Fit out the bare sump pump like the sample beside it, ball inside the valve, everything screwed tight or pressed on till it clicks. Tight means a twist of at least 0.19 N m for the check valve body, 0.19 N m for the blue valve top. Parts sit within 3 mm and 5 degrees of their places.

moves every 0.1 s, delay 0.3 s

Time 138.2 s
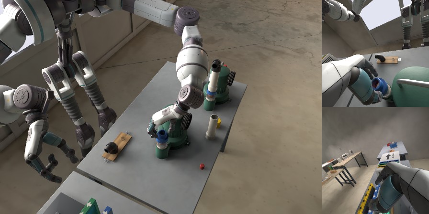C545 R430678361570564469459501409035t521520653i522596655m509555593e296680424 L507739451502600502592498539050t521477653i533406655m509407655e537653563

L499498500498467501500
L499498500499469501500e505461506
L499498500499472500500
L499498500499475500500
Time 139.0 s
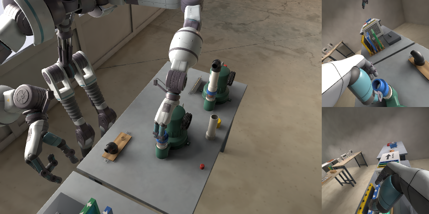C545 R430678361570564469459501409035t521520653i522596655m509555593e296680424 L506737451500600501525499597050t521477653i533406655m509407655e542633575

L501498500500464500500e496554514
L501498500499459499500
L501497499499455499500e492531488
L500496499499455499500t500502500i500499500m500498500
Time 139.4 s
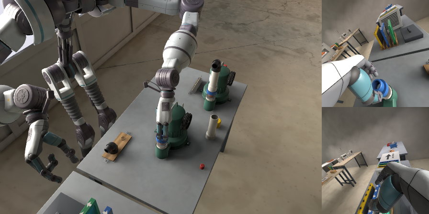C545 R430678361570564469459500409035t521520653i522596655m509555593e296680424 L506737451499600501485499599050t521477653i533406655m509407655e541651581

L500494500500471499500t500505500i500495500m500495500
L499490502501488499500t500502500i500499500m500499500
L498481506500496499500t500504500i500497500m500497500e502489499
L495474512499495499500t500506500i500495500m500495500e504487504
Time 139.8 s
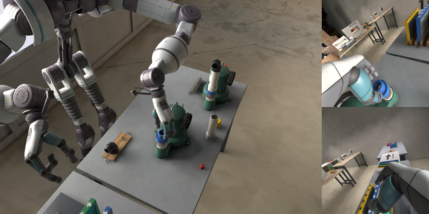C545 R430678361570564469459501409035t521520653i522596655m509555593e296680424 L506735451499600499435500576053t521479653i533405655m509405655e538661576

L494467520498491500500t500509500i500491500m500491500e505487510
L493464528498488500500t500509500i500491500m500491500e505489515
L495463537497484500500e505490521
L498466543496482501500e505491526
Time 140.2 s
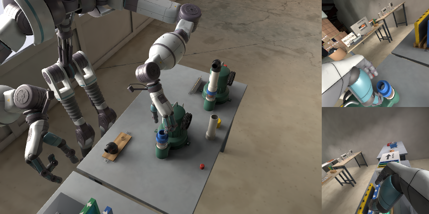C545 R430678361570564469459501409035t521520653i522596655m509555593e296680424 L505725455500600497429502570066t521485653i533399655m509399655e540657578

L505471547496481501500e505493531
L513475547496482500500e504493535
L522481546496481500500e503494539
L528488544496481501500e501495543
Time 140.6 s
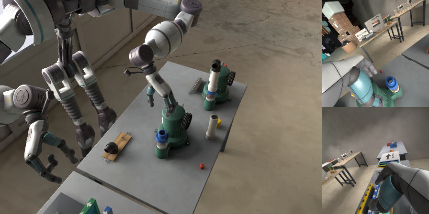C545 R430678361570564469459501409035t521520653i522596655m509555593e296680424 L504711471501600491414505551077t521491653i533393655m509393655e541654589

L535496542496481501500e499498544
L540502538496481500500e497500543
L544511534497481500500e495504538
L545515528496481500500e494505533
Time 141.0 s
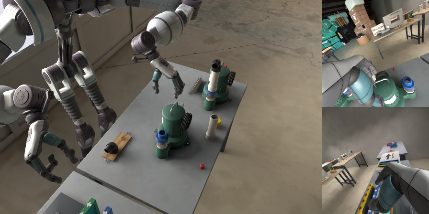C545 R430677361570564469459501409035t521520653i522596655m509555593e296680424 L515705489504599484404508526077t521491653i533393655m509393655e542652607

L545522523496481501500e495507527
L545527520495481500500e495510520
L545531516495481500500e495512514
L543534513495481500500e495514508
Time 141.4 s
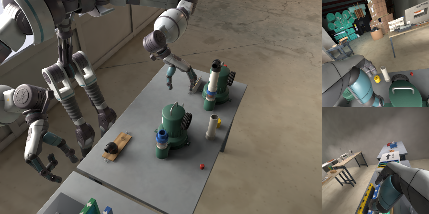C545 R430678361570564469459500409035t521520653i522596655m509555593e296680424 L532711501507598480400507500077t521491653i533393655m509393655e539654621

L542536510495481500500e495517501
L540539507495481499500e496518496
L538541505495481499500e497519491
L537542503495481500500e497520487
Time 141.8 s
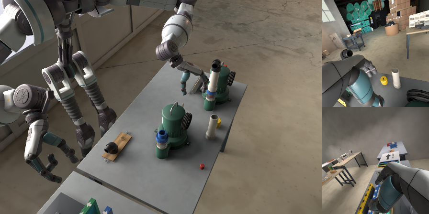C545 R430678361570564469459500409035t521520653i522596655m509555593e296680424 L551724507513596476404506473077t521491653i533393655m509393655e537659625

L535544501495481500500e497523483
L533542499495482499500e496523481
L528538499496484499500e496521481
L523531498497487500500e497517483
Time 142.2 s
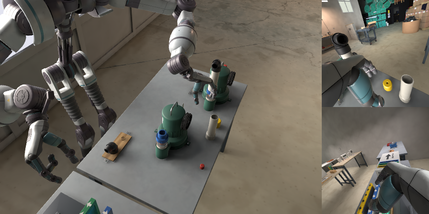C545 R430678361570564469459500409035t521520653i522596655m509555593e297680424 L566741509519594473415503448077t521491653i533393655m509393655e536667621

L515521498498491500500
L509512499499495499500
L504505499499497499500
L502503500
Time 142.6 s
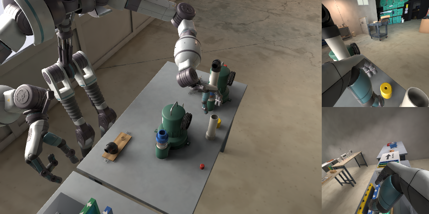C545 R430678361570565469459500409035t521520653i522596655m509555593e297680424 L576754509524593473426500432077t521491653i533393655m509393655e535674614

hold
hold
L500501500
hold
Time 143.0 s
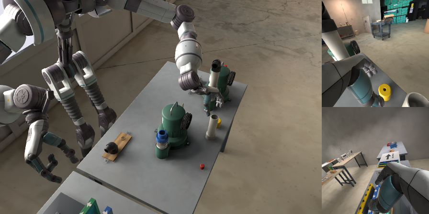C545 R430678361570564469459500409035t521520653i522596655m509555593e297680424 L578756508526593473428500431077t521491653i533393655m509393655e535675613

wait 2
L501506498t500498500i500501500m500502500
L503515495t500495500i500504500m500505500
L505527492
L508534489t500496500i500504500e496513483
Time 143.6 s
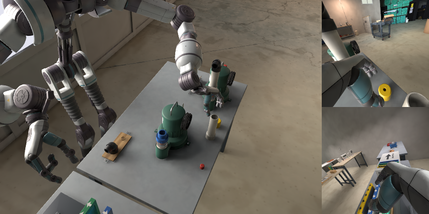C545 R430678361570564469459500409035t521520653i522596655m509555593e297680424 L578756508526593473428500431077t521491653i533393655m509393655e534676613

L508535489t500496500i500501500m500502500e496513482
L508530490t501486499i500506500m500507499e495511484
L505521494t500501500i501500500m500501500
L503512496t500503500i501500500
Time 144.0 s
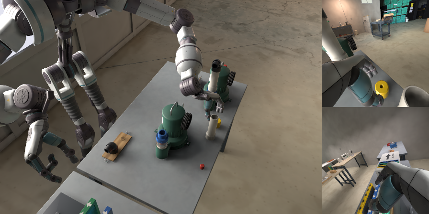C545 R430678361570564469459500409035t521520653i522596655m509555593e297680424 L580767505525593473428500431068t521486653i533398655m509398655e533681606

Li500498500
L500502500500501500500m500498500
hold
hold
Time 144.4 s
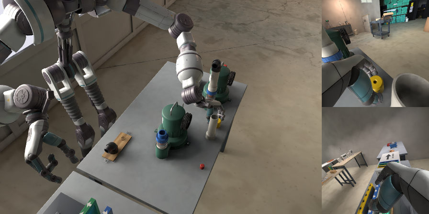C545 R430678361570564469459500409035t521520653i522596655m509555593e296680424 L582775503526593473428500431064t521484653i534399655m509400655e532684603

Lt500498500i500502500m500502500
Lt500494500i500505500m500506500
Lt500491500i500508500m500509500
Lt500489500i500510500m500511500
Lt500489500i500511500m500511500
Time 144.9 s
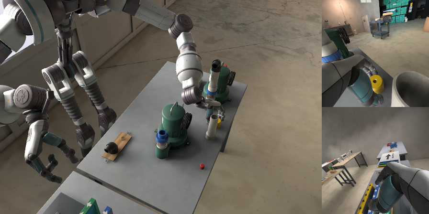C545 R430678361570564469459500409035t521520653i522596655m509555593e296680424 L582775503525593473427500431064t521484653i534400655m509400655e532684603

Lt500501500i500506500m500501500
Lt500498499i500501499m500501499
Lt500491498i499503499m500503498
Lt501484497i499505499m500506498
